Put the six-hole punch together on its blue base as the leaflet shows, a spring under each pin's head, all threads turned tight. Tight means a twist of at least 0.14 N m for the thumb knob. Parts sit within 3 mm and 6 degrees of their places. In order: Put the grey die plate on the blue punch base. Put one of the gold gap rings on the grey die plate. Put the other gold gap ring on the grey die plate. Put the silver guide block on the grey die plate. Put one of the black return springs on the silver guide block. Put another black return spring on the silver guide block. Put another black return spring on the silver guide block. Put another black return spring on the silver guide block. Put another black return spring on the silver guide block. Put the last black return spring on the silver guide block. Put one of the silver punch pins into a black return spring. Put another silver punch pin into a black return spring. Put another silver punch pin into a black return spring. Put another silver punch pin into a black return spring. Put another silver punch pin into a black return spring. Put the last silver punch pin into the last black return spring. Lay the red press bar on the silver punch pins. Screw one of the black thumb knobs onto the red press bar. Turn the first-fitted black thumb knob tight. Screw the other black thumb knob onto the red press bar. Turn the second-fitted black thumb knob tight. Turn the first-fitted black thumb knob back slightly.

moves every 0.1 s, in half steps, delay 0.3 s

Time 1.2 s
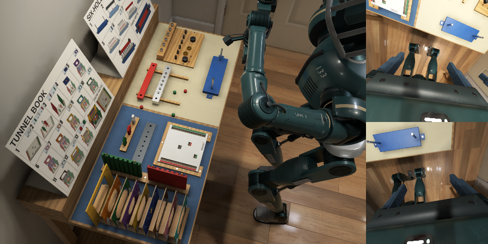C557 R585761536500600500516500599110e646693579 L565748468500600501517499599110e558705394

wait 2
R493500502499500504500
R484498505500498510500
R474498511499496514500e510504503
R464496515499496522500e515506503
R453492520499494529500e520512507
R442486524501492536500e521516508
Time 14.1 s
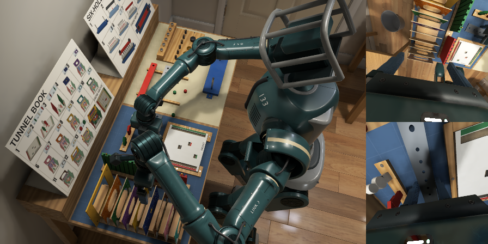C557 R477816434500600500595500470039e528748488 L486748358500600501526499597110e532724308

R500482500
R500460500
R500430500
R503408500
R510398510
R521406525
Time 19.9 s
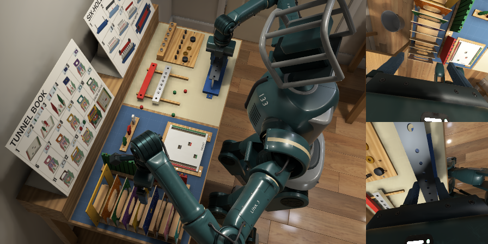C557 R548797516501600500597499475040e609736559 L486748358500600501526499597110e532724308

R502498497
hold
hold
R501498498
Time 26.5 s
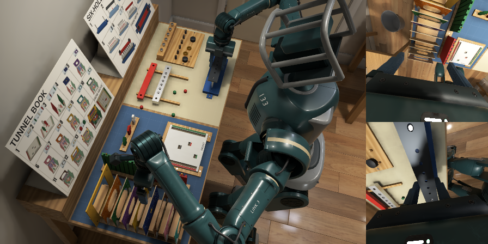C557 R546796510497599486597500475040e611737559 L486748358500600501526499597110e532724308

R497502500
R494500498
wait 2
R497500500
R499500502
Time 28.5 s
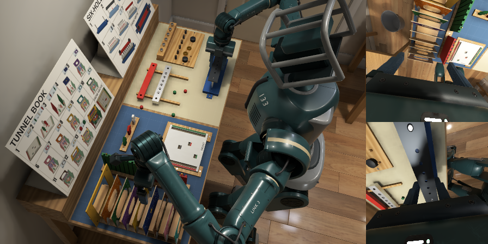C557 R546796510497599486597500475040e611737559 L486748358500600501526499597110e532724308

R498500503
R500500500
R501500498
R504500495
R502500497
hold
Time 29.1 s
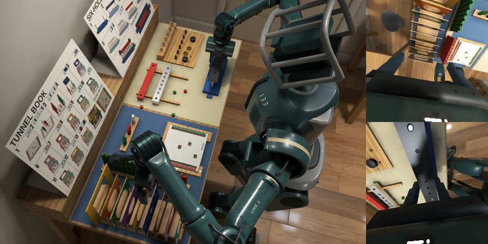C557 R546796510497599486597499475040e611737559 L486748358500600501526499597110e532724308

R499500502
R498502503
hold
hold
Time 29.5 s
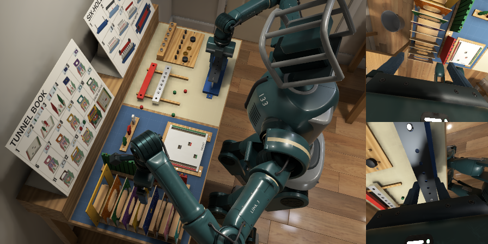C557 R547796510497599486597500475040e611737559 L486748358500600501526499597110e532724308

hold
R500508500
R500522500
R500538500
R499546502
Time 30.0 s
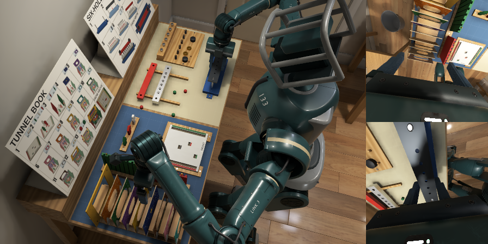C557 R546797510497599486597499475040e611737559 L486748358500600501526499597110e532724308

R499548502
R499546502e490502503
R499534502
R499520502
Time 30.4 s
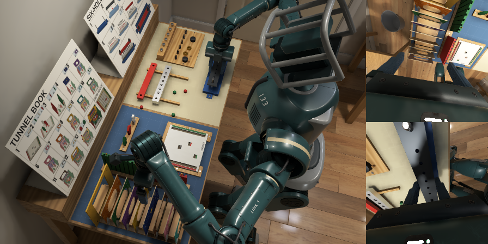C557 R546806510497599485597499475040e610739559 L486748358500600501526499597110e532724308

R499510502
hold
hold
R499502502500500500518
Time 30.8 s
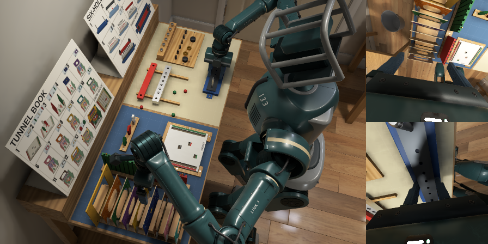C557 R546812510497599485597499475040e609739559 L486748358500600501526499597110e532724308

hold
hold
hold
hold
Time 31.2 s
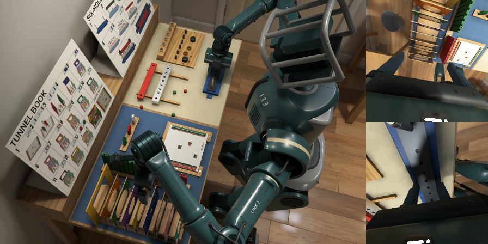C557 R546812510496599486597500475043e609739559 L486748358500600501526499597110e532724308

R504502498
R504494498
R504478498
R501452498
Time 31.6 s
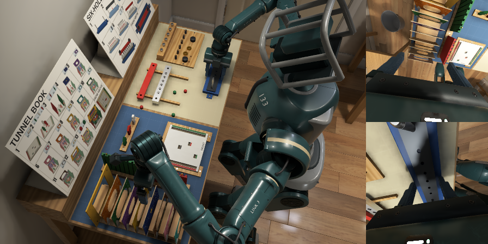C557 R546812511496599486597500475057e608739559 L486748358500600501526499597110e532724308

R500430500
R494420508
R484420525501500498500
R469438549504500498500
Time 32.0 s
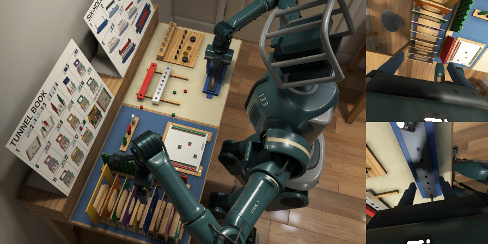C557 R546806510497599486597500475058e610738559 L486748358500600501526499597110e532724308

R455468571507500498500
R447492585508500499500
R444500590508500499500
R444502590508500499500
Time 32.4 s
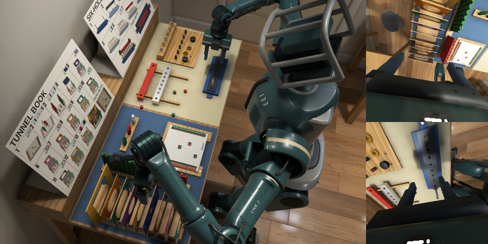C557 R542791518497599488597500475058e611736559 L486748358500600501526499597110e532724308

R445502588508500499500
R445504588508500499500e458496499
R445506588508500499500e454496498
R453522574508500499500e460500498
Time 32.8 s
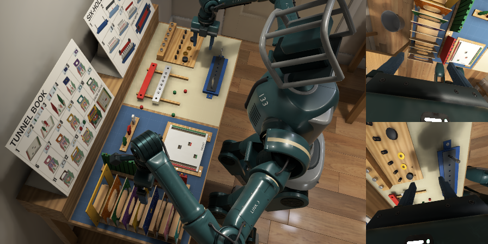C557 R529791539499600494597500475058e603736559 L486748358500600501526499597110e532724308

R468548551507500500500e470506497
R483556527507500500500e482510497
R494546511
R499530502
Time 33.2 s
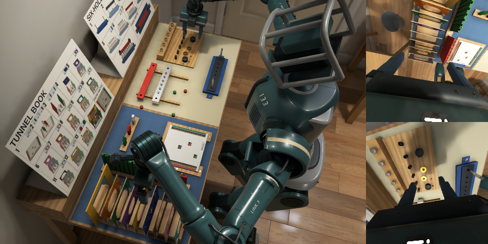C557 R520794553500600498597499475058e596735559 L486748358500600501526499597110e532724308

hold
hold
hold
hold
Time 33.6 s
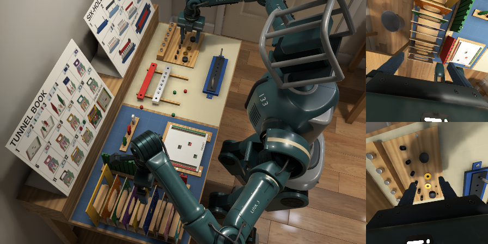C557 R518802555500600500597500475058e593737559 L486748358500600501526499597110e532724308

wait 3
R501514498500500500475
R502530497
R502546497
R501552496
R500544497
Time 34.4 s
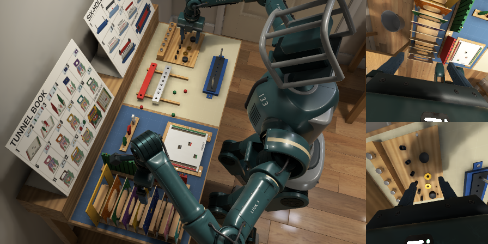C557 R519803555500600500597500475052e593738559 L486748358500600501526499597110e532724308

R500530500
R502514501
R500506500
R500502500
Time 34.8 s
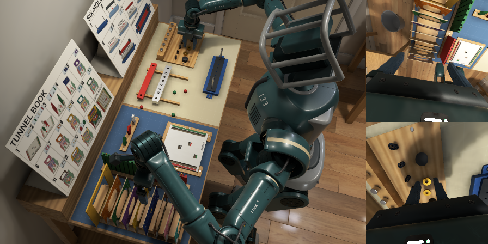C557 R519814554500600500597500475033e592741558 L486748358500600501526499597110e532724308

hold
R500502500500500500467
hold
hold
hold
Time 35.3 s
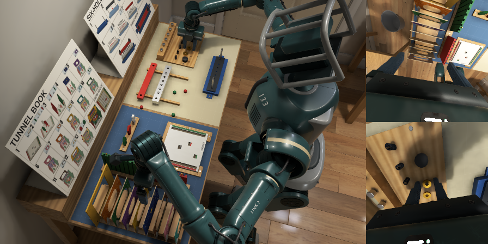C557 R519815554500600500597500475033e592741558 L486748358500600501526499597110e532724308

hold
hold
R500484500
R500462500
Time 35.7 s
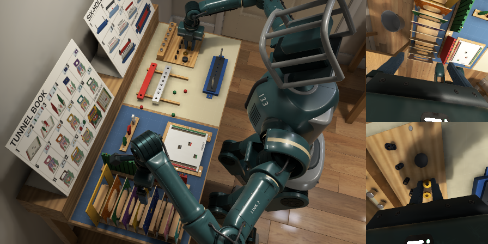C557 R519815554500600500597500475020e592741558 L486748358500600501526499597110e532724308

R500432500
R504412498
R517404490
R534410481
R562438466498500499500
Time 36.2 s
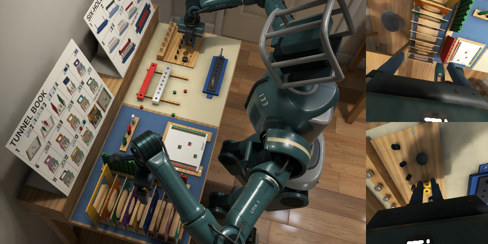C557 R519807554500600500597500475020e593739559 L486748358500600501526499597110e532724308

R585464456
R598478451
R597484450
R590492452
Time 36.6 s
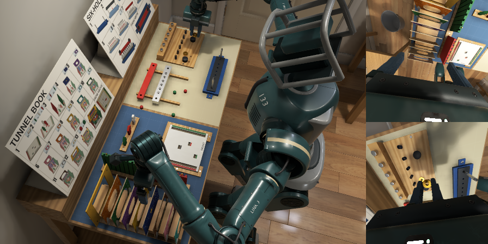C557 R526790550500600500597500475020e601735559 L486748358500600501526499597110e532724308

R578500458
R552514474
R527522487
R508518496
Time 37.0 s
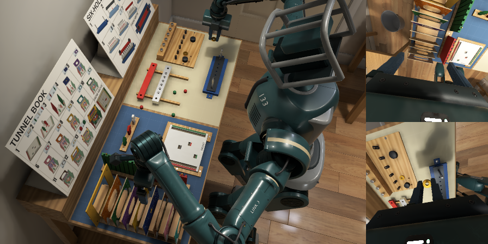C557 R546786540499600500597501475020e619735558 L486748358500600501526499597110e532724308

hold
R501502498
hold
hold
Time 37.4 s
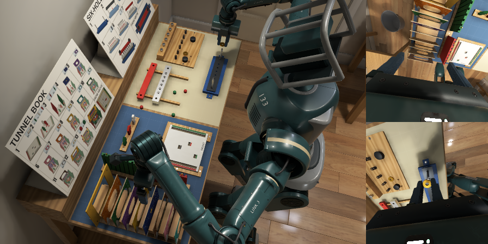C557 R553789536500600500597500475020e626735557 L486748358500600501526499597110e532724308

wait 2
R501510498
R504520498
R503530500
R502532501
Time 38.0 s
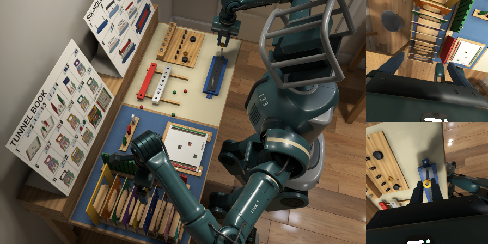C557 R553789536500600500597500475020e626735557 L486748358500600501526499597110e532724308

R500528500
R500520500
hold
R500506500
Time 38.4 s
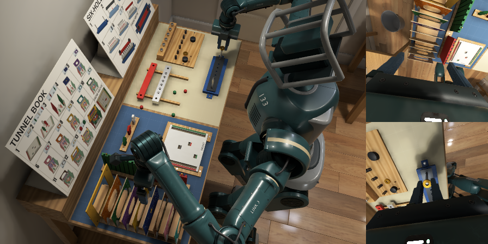C557 R553795536500600499597500475020e626735557 L486748358500600501526499597110e532724308

hold
hold
hold
hold
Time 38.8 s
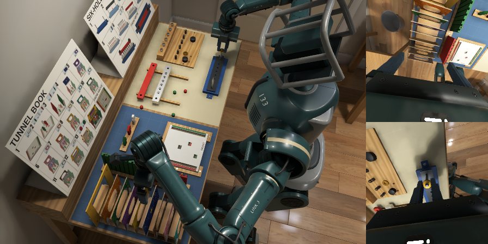C557 R554797536500600499597500475019e626735557 L486748358500600501526499597110e532724308

R500516500
R500534500
R500552500
R499558502
R500550500
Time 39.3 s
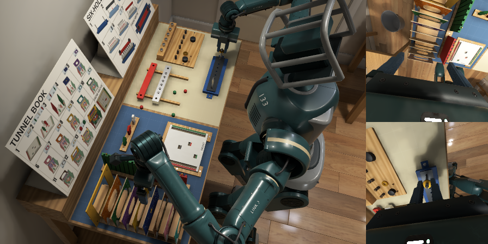C557 R554801536500600500597500475019e625735557 L486748358500600501526499597110e532724308

R500534500
R500518500
hold
hold
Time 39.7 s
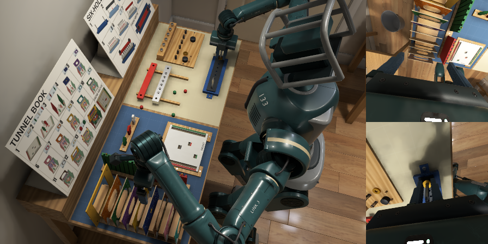C557 R553811536500600499597500475019e623736557 L486748358500600501526499597110e532724308

R502502501500500500511
hold
R500502500
hold
R500500500
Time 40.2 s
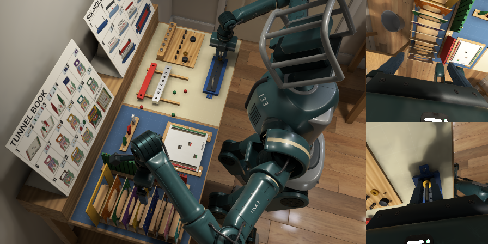C557 R554811536500600500597500475022e623736557 L486748358500600501526499597110e532724308

R500484500
R500462500
R498432499
R497414500
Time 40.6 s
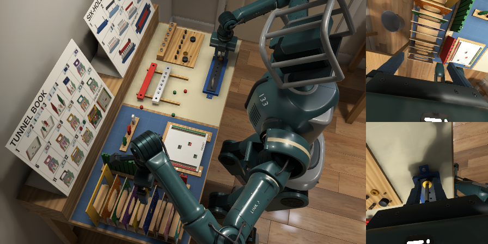C557 R554811536500600500597500475030e623736557 L486748358500600501526499597110e532724308

R483408503500496500500
R464414508500492500500
R433450517500488500500
R406488523500486500500e407498516 Le502500501
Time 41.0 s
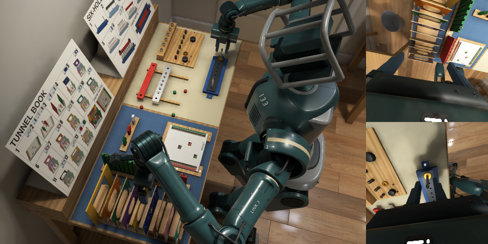C557 R553796536500600500597500475030e625735557 L486748358500600501526499597110e532724308

R392512525500484500500
R390514528502484501500
R395524524500482500500
R403534523500482500500
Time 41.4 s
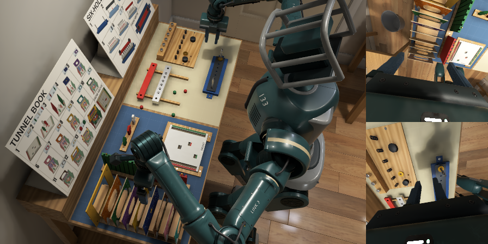C557 R535788541500600500599500485030e608734559 L486748358500600501526499597110e532724308

R433558517502484501500
R466574509502488501500
R489566504
R498546503
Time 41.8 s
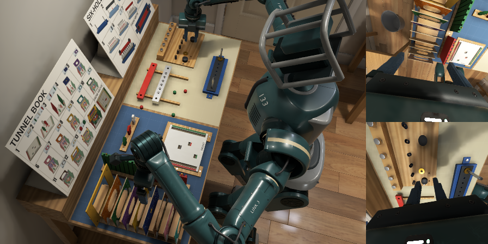C557 R516796545501600500600499498030e590736558 L486748358500600501526499597110e532724308

R499522502
R500508500
hold
hold
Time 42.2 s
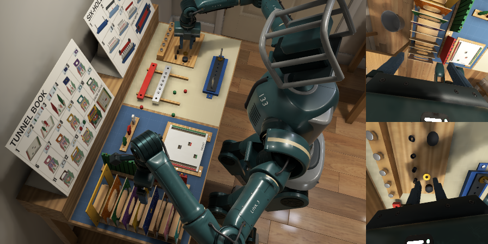C557 R515805546501600500600499500030e588739558 L486748358500600501526499597110e532724308

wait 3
R500510500500500500503
R500522500
R500534500
R499538502
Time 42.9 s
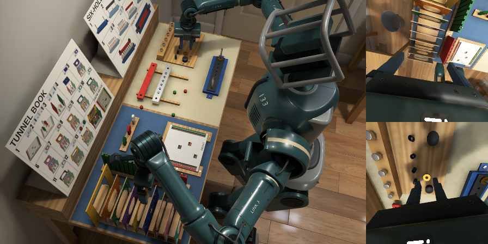C557 R515806546500600500600500500032e588739558 L486748358500600501526499597110e532724308

R500534503
R500524500
hold
hold
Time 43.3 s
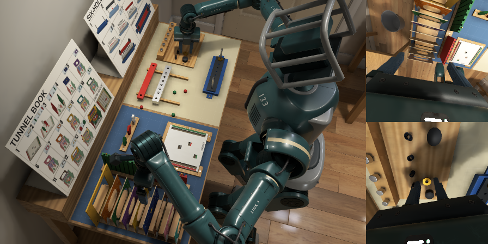C557 R514813546501600500600499500033e587741557 L486748358500600501526499597110e532724308

R500502500499500502467
hold
hold
hold
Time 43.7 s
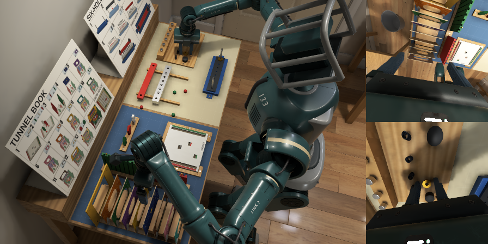C557 R515815546500600500600500500033e587742557 L486748358500600501526499597110e532724308

hold
hold
hold
hold
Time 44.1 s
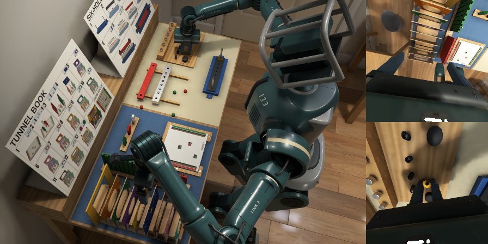C557 R515815546500600500600500500019e587742557 L486748358500600501526499597110e532724308

R500486500
R500464500
R500436500
R502418497e509468504
R506408485e510468503
R517412467501504498500
R533440442501510498500
